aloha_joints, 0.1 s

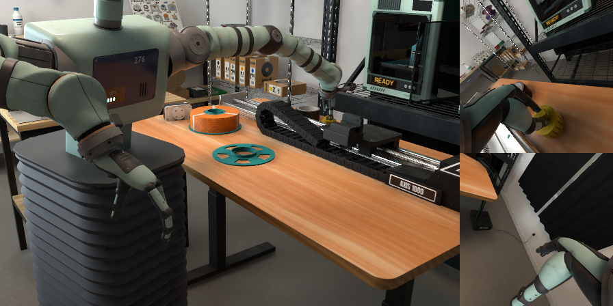R joints 100 94 -94 120 85 -53 63, 516 -296 933, -1 0 -100, 98 19 -1, 81, tips 13 -11 103, 17 87 105, 3 90 105. L joints 33 94 -88 41 121 -54 117, 191 869 784, 10 10 -99, 70 -71 0, 1, tips 13 -29 104, 13 -49 105, 5 -37 54. Torso joints 184. Base. Camera 1024 -697 1273, -61 72 -34, 77 64 0
[0.573, 1.649, -1.531, 0.717, 2.110, -0.940, 2.038, 0.02, 0.013, -0.029, 0.104, 0.013, -0.049, 0.105, 0.005, -0.037, 0.054, 1.742, 1.641, -1.640, 2.102, 1.485, -0.920, 1.094, 1.00, 0.013, -0.011, 0.103, 0.017, 0.087, 0.105, 0.003, 0.090, 0.105, 0.184, 0.000, 0.000, 0.000]

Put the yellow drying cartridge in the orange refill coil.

[0.582, 1.682, -1.527, 0.750, 2.104, -0.952, 2.045, 0.00, 0.014, -0.040, 0.101, 0.015, -0.039, 0.102, 0.005, -0.037, 0.053, 1.742, 1.642, -1.640, 2.102, 1.485, -0.918, 1.093, 1.00, 0.014, -0.011, 0.103, 0.018, 0.089, 0.105, 0.003, 0.090, 0.105, 0.184, 0.000, 0.000, 0.000]
